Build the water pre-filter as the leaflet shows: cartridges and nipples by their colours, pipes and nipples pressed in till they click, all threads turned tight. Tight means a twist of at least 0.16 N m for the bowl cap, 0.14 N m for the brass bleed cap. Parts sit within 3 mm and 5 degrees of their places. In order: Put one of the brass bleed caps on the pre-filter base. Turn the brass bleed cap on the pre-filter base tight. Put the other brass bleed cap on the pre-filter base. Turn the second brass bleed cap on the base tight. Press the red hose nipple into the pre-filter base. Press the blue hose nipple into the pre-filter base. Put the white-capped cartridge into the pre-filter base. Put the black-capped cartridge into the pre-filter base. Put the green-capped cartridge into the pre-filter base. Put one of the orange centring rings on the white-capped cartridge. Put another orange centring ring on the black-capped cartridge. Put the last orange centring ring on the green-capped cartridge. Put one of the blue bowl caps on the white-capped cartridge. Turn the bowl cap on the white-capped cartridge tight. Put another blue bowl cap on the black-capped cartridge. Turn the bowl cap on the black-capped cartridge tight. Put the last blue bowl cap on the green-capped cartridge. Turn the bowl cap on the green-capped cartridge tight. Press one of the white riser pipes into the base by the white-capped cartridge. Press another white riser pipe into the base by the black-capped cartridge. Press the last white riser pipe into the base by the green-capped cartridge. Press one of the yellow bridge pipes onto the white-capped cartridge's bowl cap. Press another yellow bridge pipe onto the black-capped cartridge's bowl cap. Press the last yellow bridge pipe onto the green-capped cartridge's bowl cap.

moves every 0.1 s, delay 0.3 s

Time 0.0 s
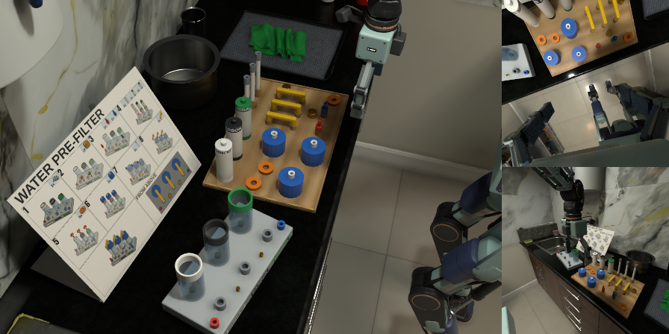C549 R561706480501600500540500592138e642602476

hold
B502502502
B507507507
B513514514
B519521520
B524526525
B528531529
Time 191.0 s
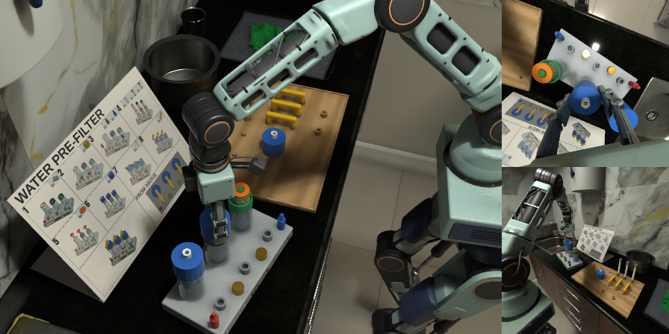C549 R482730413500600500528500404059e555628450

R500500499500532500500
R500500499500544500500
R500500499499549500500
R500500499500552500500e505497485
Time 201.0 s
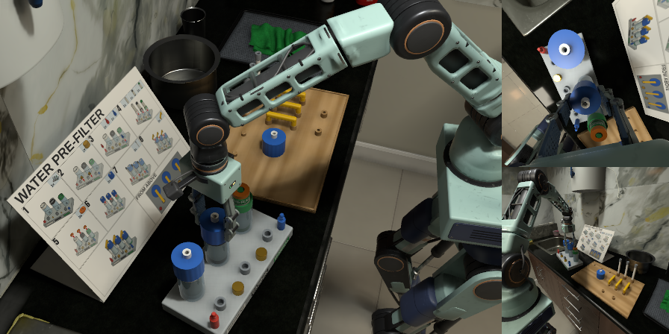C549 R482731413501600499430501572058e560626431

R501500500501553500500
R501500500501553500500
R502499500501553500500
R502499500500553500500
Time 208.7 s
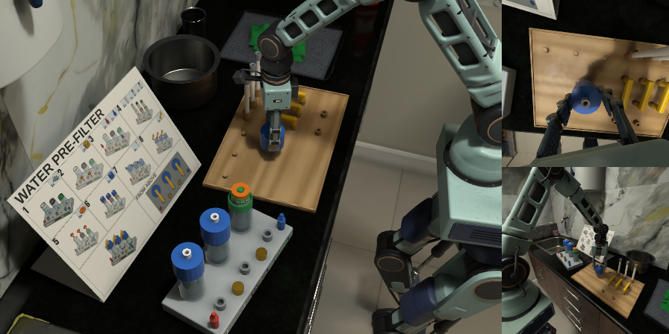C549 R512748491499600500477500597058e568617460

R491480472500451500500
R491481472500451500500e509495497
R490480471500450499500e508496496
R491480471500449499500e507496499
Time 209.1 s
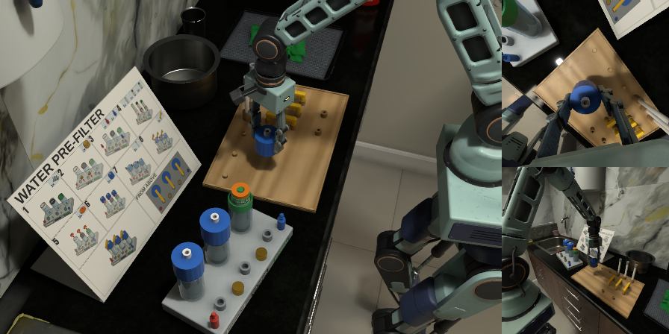C549 R508739479499600501416499554058e574613459

R491480472500450500500e506496500
R491481472499451500500e505497500
R491481472499450499500
R491480472500450499500
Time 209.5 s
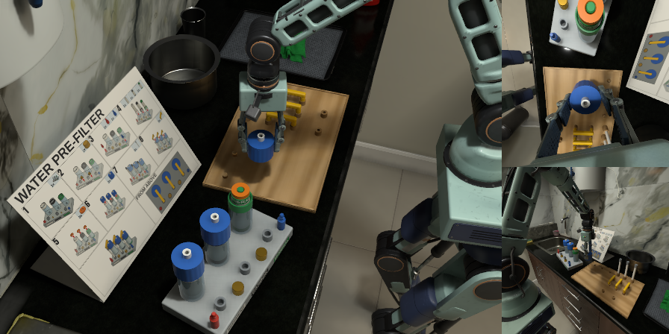C549 R504730466499600501402499480058e577611458

R491480472500450500500
R491480472500450500500
R491481473500451500500
R491484473499455499500
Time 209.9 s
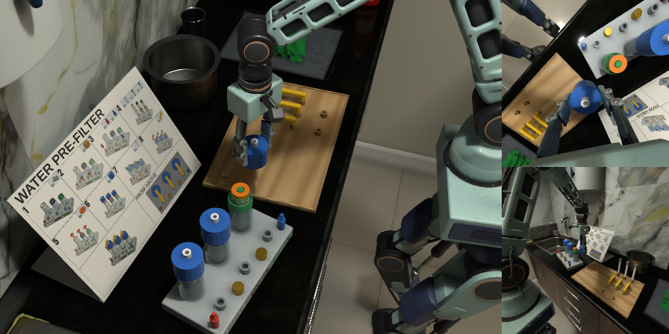C549 R500721453500600500444500417058e578611458

R491495472499466499500
R491506471500478500500
R493511476500489500500e487508499
R495510484
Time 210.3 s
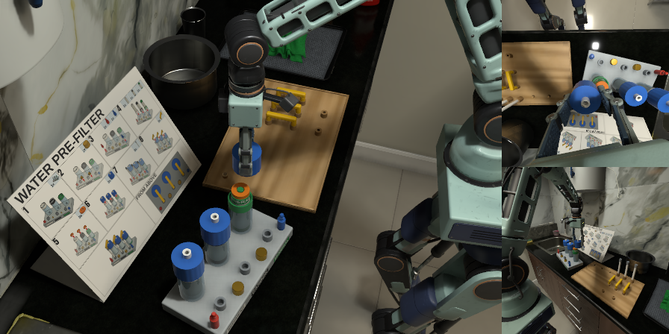C549 R496715441501600499506499400058e575612458

R497506493
hold
hold
hold
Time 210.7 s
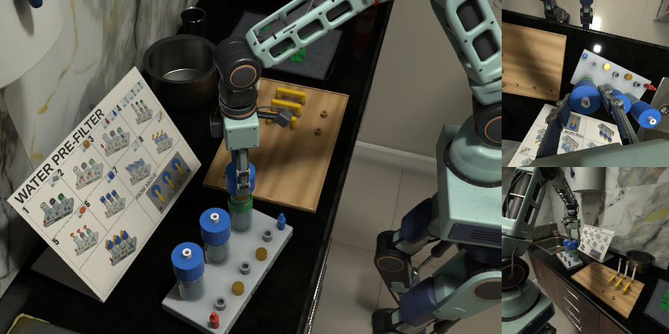C549 R494719434501600500516500401058e571615457

R500505501
R500510500500500501500
R500515500
R500517500
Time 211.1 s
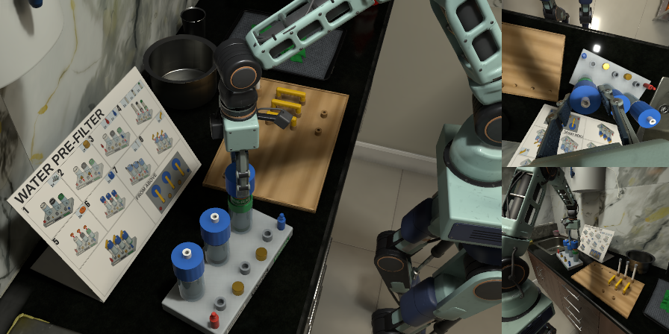C549 R494720434501600500516499401058e571615457

R500515500
R500511500
R501508500
R500506500e497502504
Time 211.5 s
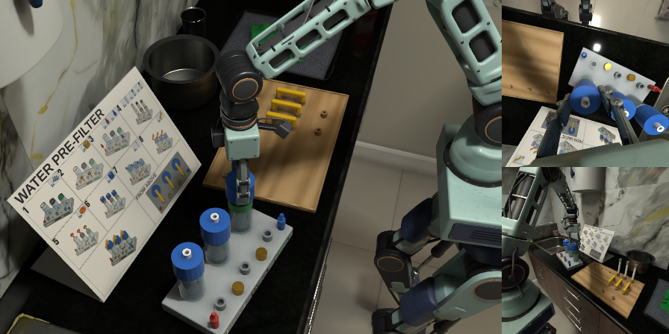C549 R494727434500600500516499401058e569617458

R500503500
hold
hold
R500501500500518500500
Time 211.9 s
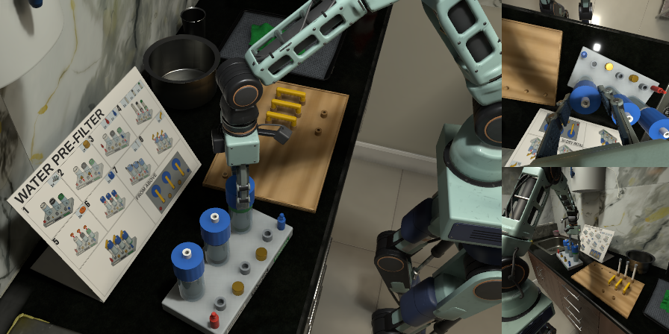C549 R494729434500600499516499401058e567617459

R500501500500536500500
R500501500500546500500
R500501500500551500500
R500501500500553500500
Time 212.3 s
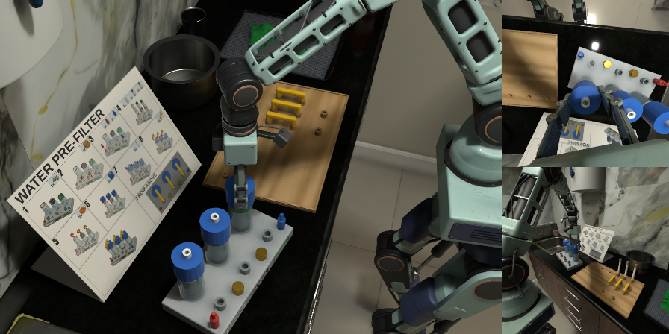C549 R494729434500600500489500401058e568617457

R500501500500554500500
R500501500499553500500
R500501500499552500500
R500501500500552500500
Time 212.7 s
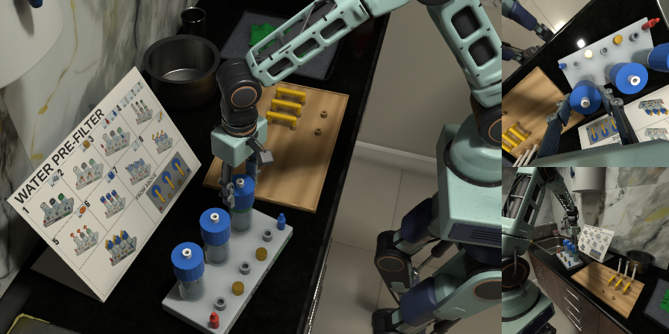C549 R494729434500600500422500438058e568616452

R500501500500552500500
R500501500500553501500
R500501500500553501500
R500501500500553501500
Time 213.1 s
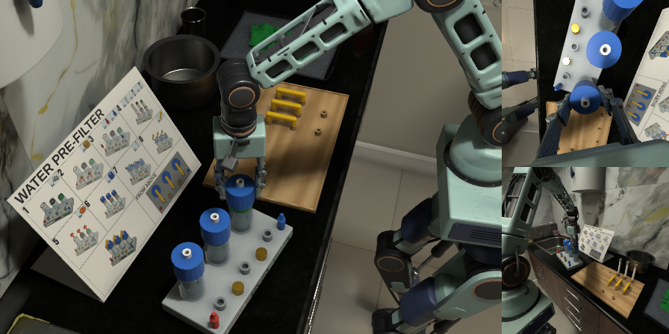C549 R494729434501600500401501513058e569616447

R501501500500553501500e503500485
R501500500500552501500
R501500500500552500500
R501500500500552500500
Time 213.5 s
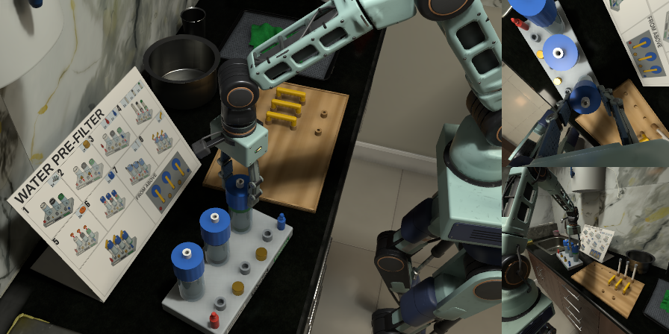C549 R494729434500600499441501581058e570616441

R501500500500553500500
R501500500500553500500
R501500500500553500500
R501500500500552500500
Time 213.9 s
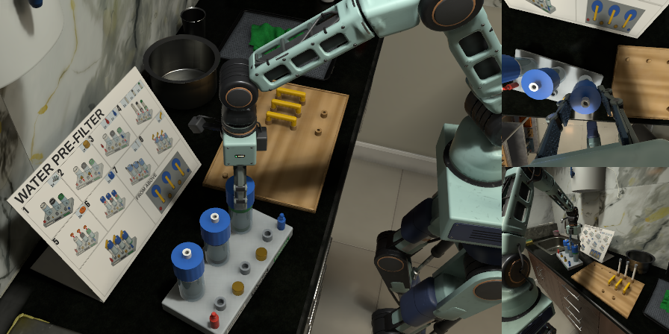C549 R494730434500600499517500599058e571616436

R501500500500552500500
R501500500500552500500e502503484
R501500500500553500500
R501500500500552501500
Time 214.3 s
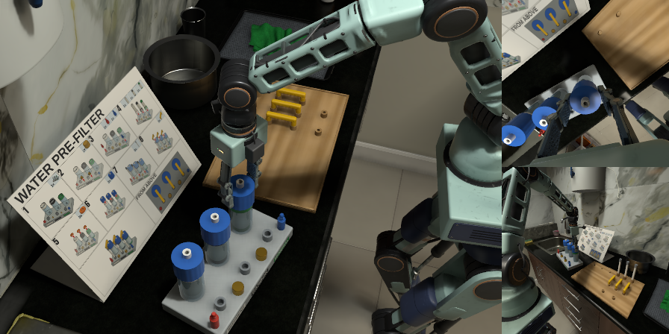C549 R494730434500600500583500556058e571618431

R501500500500553501500
R501500500500553501500
R501500500500553501500
R501500500500552501500
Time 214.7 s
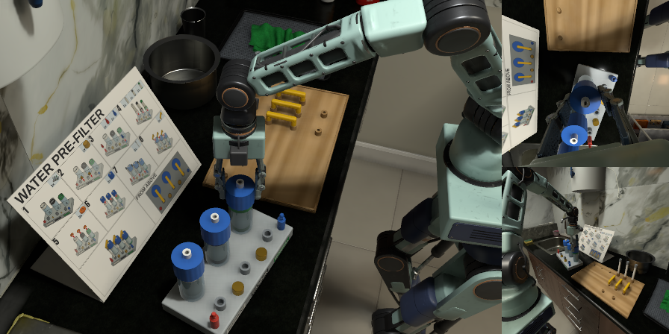C549 R494730434501600500598499479058e571619424

R501499500500551501500
R501499500500548500500e501508482
R501499499500541500500
R501499499500525500500
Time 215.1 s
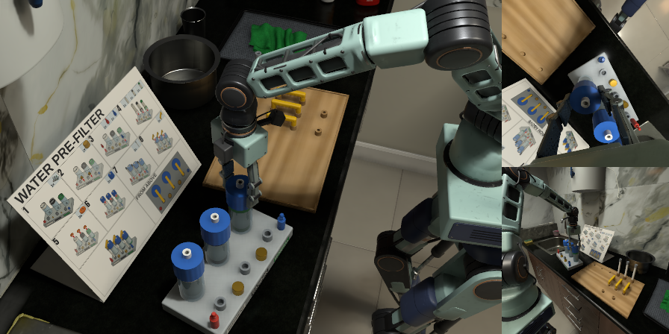C549 R494730434500600499553499415058e572622418

hold
R501499500500501500500
hold
hold
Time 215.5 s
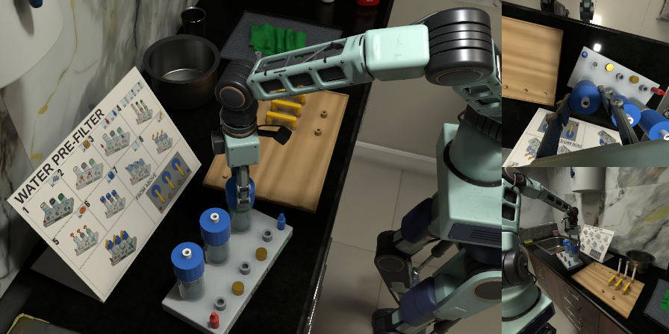C549 R494730434500600499516499401058e572624413

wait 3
R500500500500499500511
hold
hold
R500500500500500500500
R500500500500499500500
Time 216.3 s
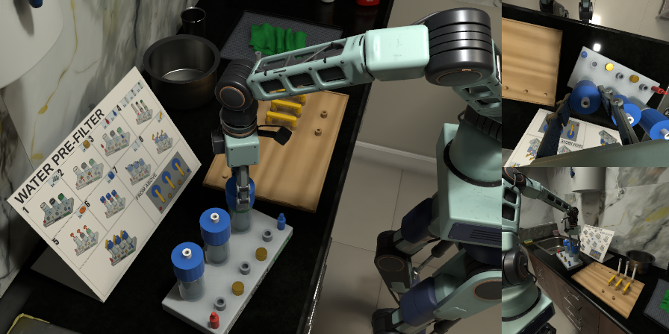C549 R494730434500600499516499401063e571624413

R500499500500485500500
R501499500500468500500
R501500500500456500500
R500500500500450500500
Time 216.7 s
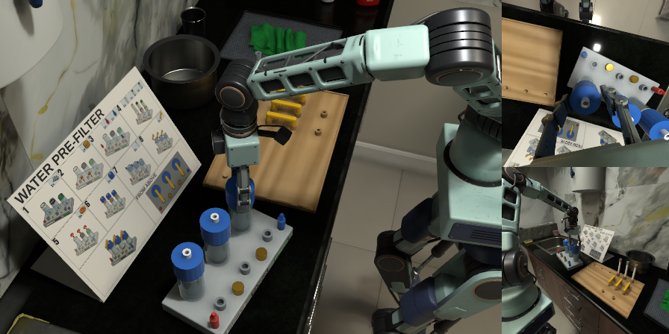C549 R494730434500600499519499402070e572624414

R499500500500448500500
R500500500500448500500
R500500500500448500500
R500500500500447500500
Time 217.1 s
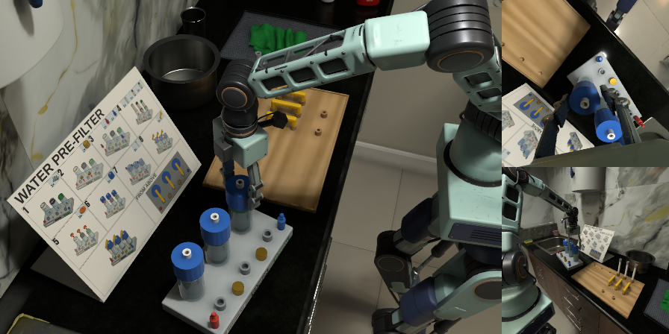C549 R494730434500600499577499437070e571621421

R500500500500447500500
R500500500500448500500
R500500500500448500500e500497511
R499500500500447500500
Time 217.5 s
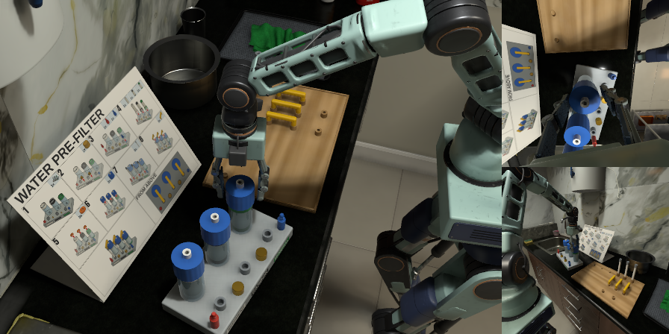C549 R494730434500600500599500512070e571618428

R500500500500447500500
R500500501500448500500
R500500500500448500500
R500500499500448500500
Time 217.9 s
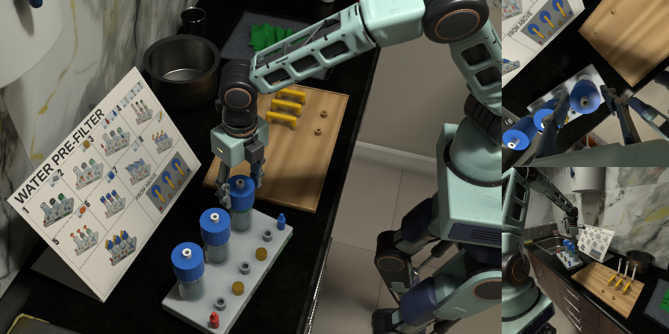C549 R494730434500600500561500580070e571617433

R500500500500448500500
R500500500500448500500
R499500500500448500500
R499500500500448500500
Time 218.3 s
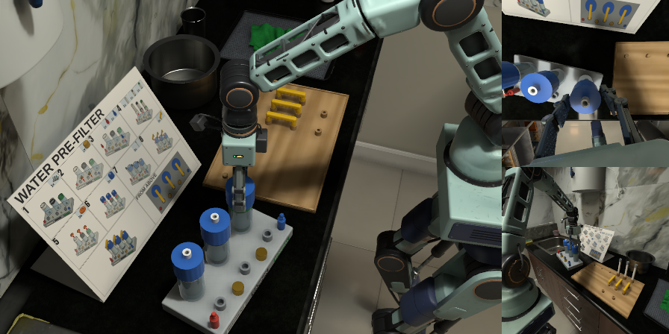C549 R494730434500600499485501599070e570616439

R500500500501447500500
R501500500501447500500e499500508
R501500500500448500500
R500500500500448500500
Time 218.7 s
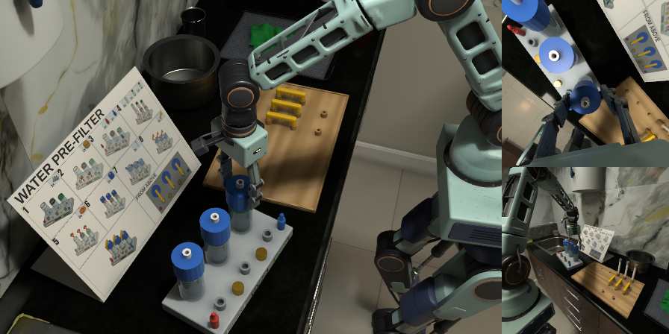C549 R494730434500600499418501557070e569616445

R499500500500448500500
R500501500500448500500
R500501500500448500500
R501500500500448500500
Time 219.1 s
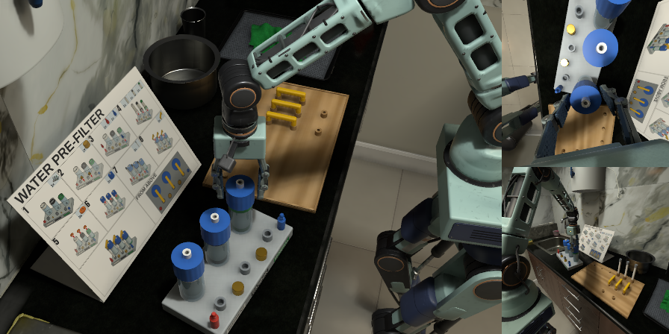C549 R494730434500600500402500481070e569616449

R500500500500448500500
R500500500500447500500
R500500500500451500500e498502509
R500500500500457500500
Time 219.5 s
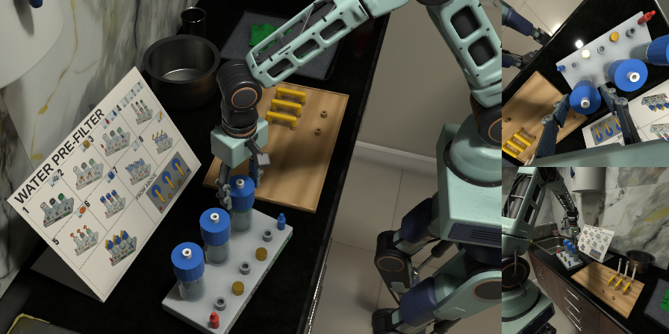C549 R494730434500600499445500416070e568617455

R500500499500472500500
R500500501500490500500
R500500500500498500500
hold
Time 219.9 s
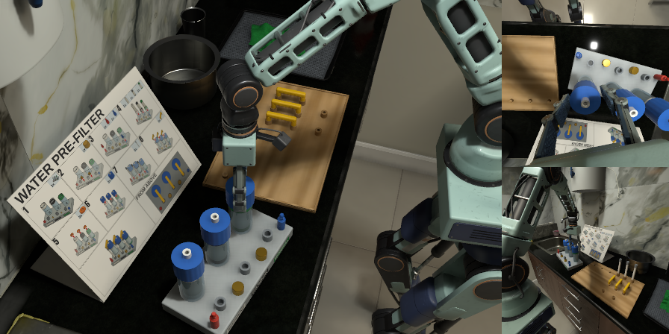C549 R494730433500600499511499401070e567618459

R500500500500501500460
R500500500500501500460
R500500500500500500460
hold
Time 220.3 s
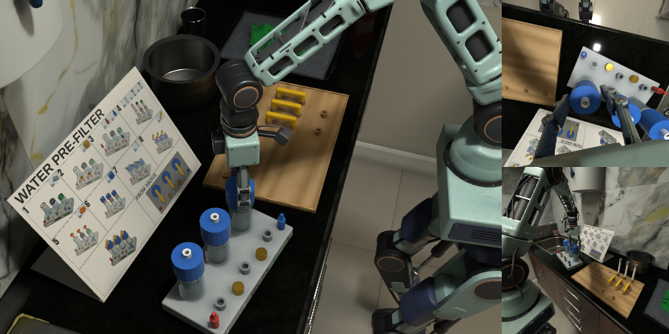C549 R494730434500600499516499401070e567618459

hold
hold
R500500500500500500460
R500500500500500500490
R500500500500500500490
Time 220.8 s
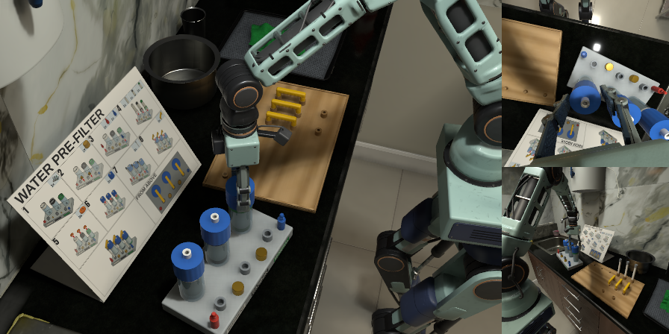C549 R494730434500600499516499401063e567618459

R500500500500500500490
R500500500500501500500
R500500500500514500500
R500500500500532500500
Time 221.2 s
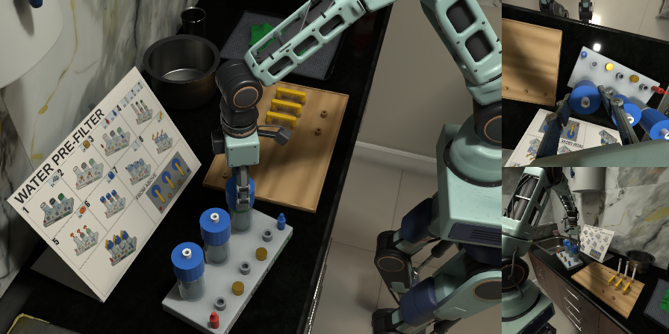C549 R494730434500600499516499401059e567618459

R500500500500544500500
R500500500500550500500
R500500500500552500500
R500500500500553500500
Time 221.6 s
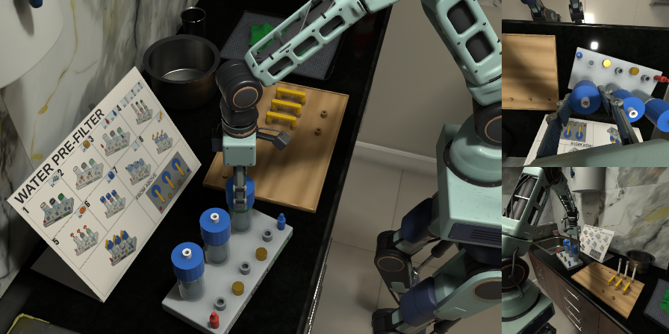C549 R494730434500600500483500401058e567617456

R500500500499553500500
R500500500499552500500
R500500500500552500500
R500500500500553500500
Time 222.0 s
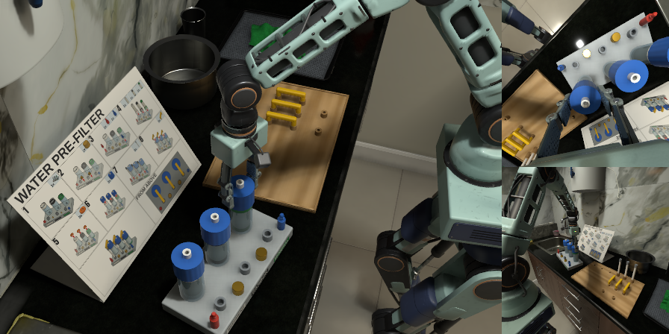C549 R494730434500600500418500443058e568616451

R500500500500553500500
R500500500500553500500e503499485
R500500500500553501500
R500500500500552500500
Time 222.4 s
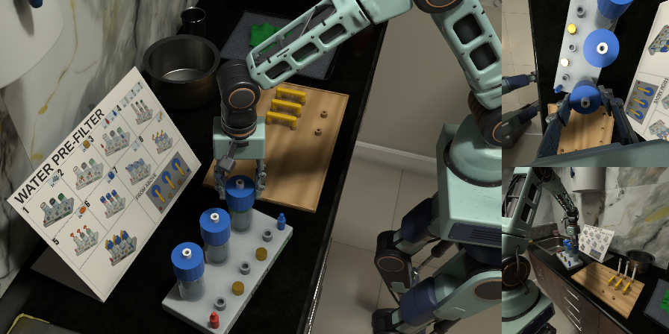C549 R494730434501600500402501519058e569616446

R500500500500552500500
R500500500500552501500
R500500500500552501500
R501500500500552500500
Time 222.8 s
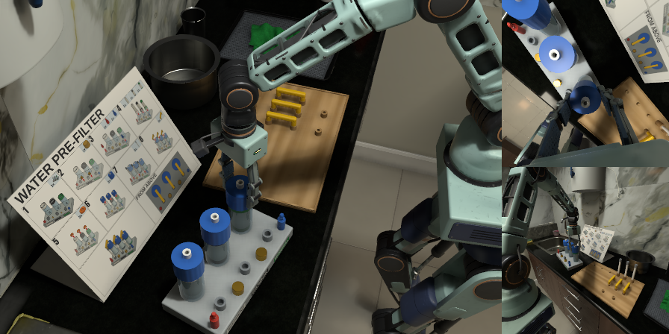C549 R494730434501600499446501584058e570616440

R501500500500553500500
R501500500500552500500
R501500500500552500500
R501500500500553500500e502503483
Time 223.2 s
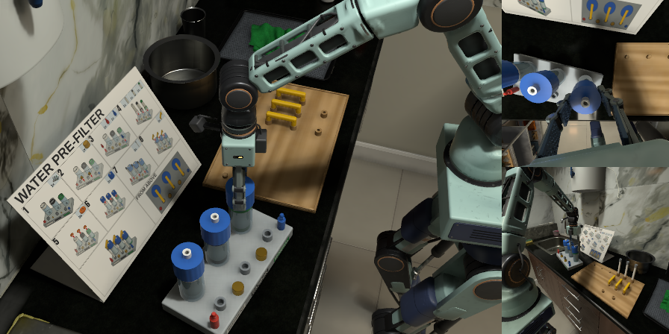C549 R494730434500600499523500597058e570617435

R501500500500553500500
R501500500500553500500
R501500500500552500500
R501500500500552501500
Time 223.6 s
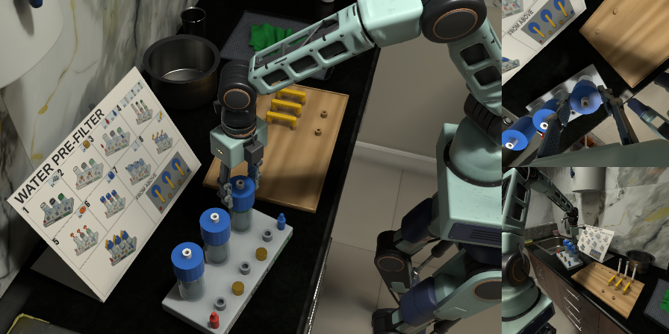C549 R494731434501600500586500551058e571618428

R501500500500553501500
R501499500500553500500
R501499499500553500500
R501499499500552501500
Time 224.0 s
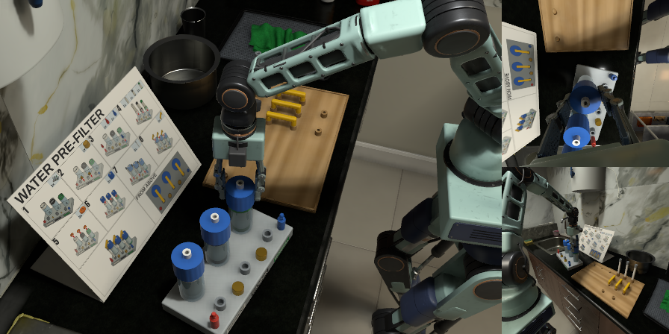C549 R494731434501600499596499473058e571620422

R501499499500549500500
R501499499500543500500e501508483
R501499499500528500500
hold
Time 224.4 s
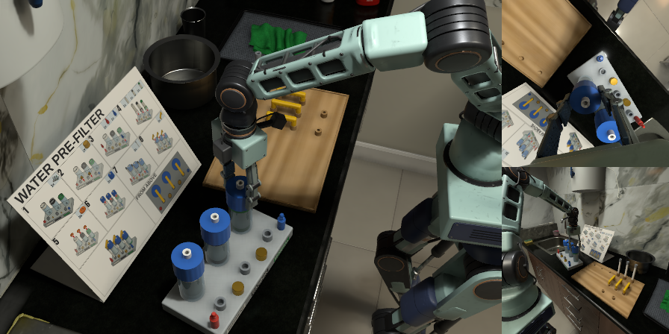C549 R494731434500600499548499412058e571623416

R501499499500502500500
R501499499500500500500
R501499499500499500511
hold
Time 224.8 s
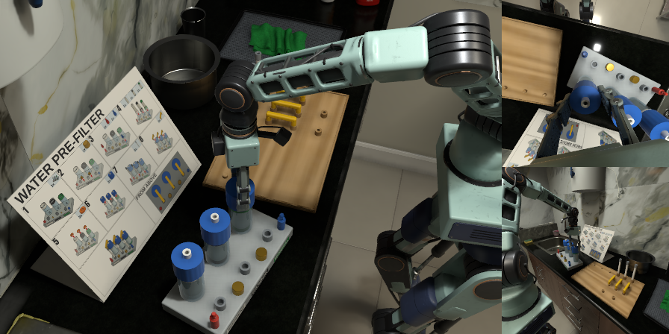C549 R494731434500600499516499401058e571625413

hold
hold
R500500501500498500500
R500500501500485500500
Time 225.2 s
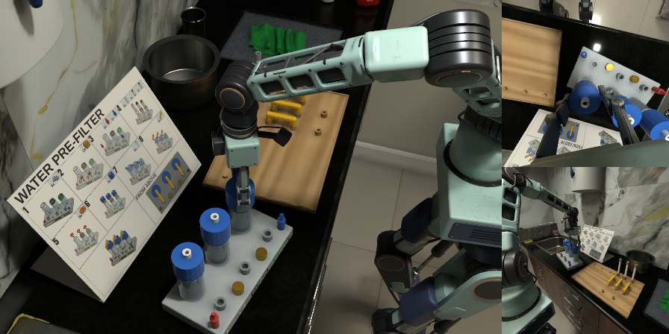C549 R494731433500600499516499401070e572624413

R500500500500469500500
R500500500500457500500
R500500501501450500500
R500500500500447500500
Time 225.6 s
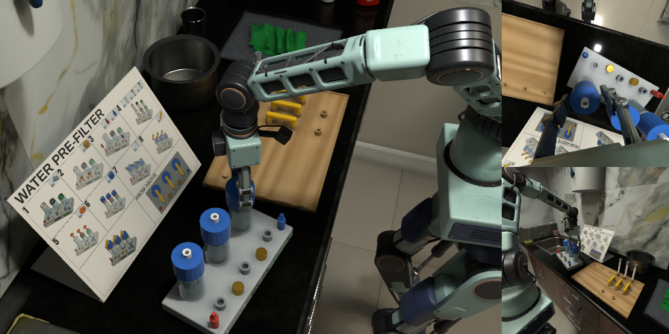C549 R494731434500600499532499405070e572623415

R500500500500447500500
R499500501500447500500
R500500500500448500500
R499500500500448500500
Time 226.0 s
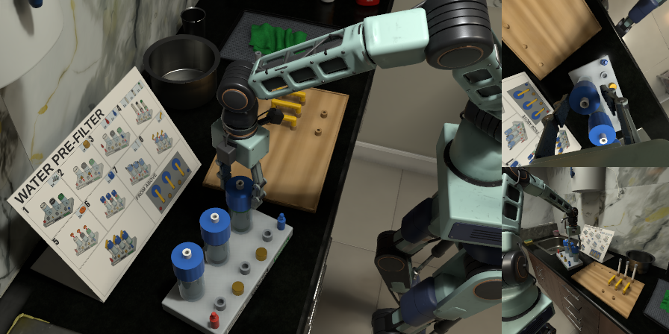C549 R494731434500600499588499453070e571620422

R500500500500448500500
R500500500500447500500
R500500500500448500500e499498511
R500500500500448500500
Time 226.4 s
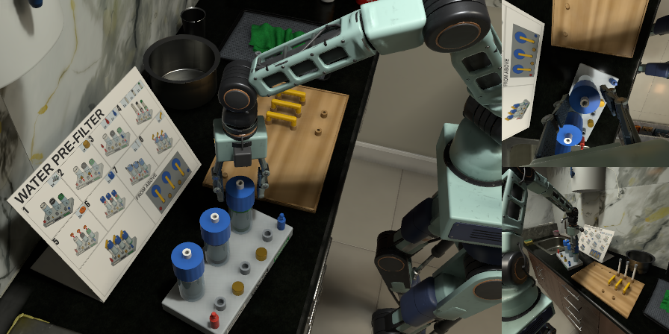C549 R494731434500600500595500531070e571618429

R500500499500448500500
R500500500500448500500
R499500500500447500500
R499500500500447500500
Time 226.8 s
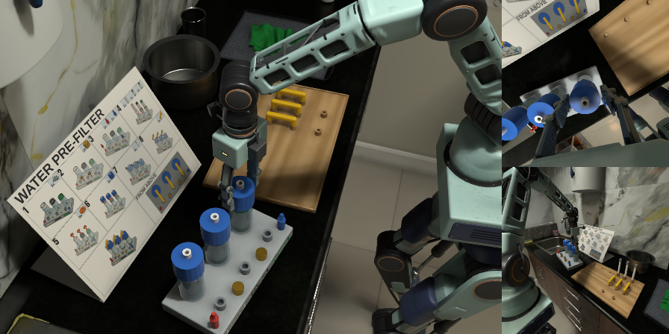C549 R494731434500600499544501590070e570617435

R500500500501448500500
R500500500501448500500
R501500500500448500500
R500500501500447500500
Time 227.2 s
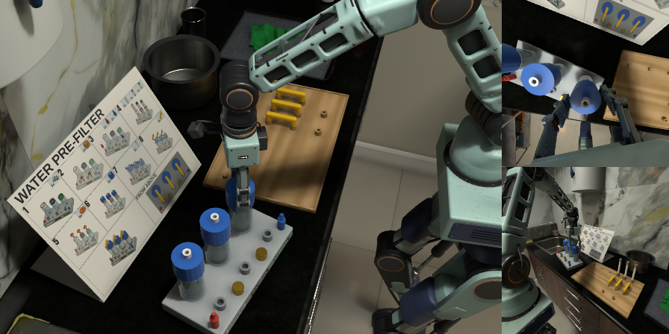C549 R494731434500600499465501594070e570616440

R500500500500447500500
R500500499500448500500e498501508
R500501500500448500500
R500501500501447500500
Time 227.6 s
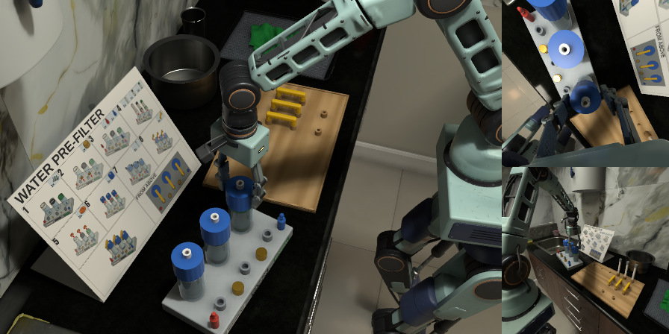C549 R494730434500600499408500540070e569616446

R500500500501447500500
R500500500500448500500
R501500500500448500500
R501500500500448500500
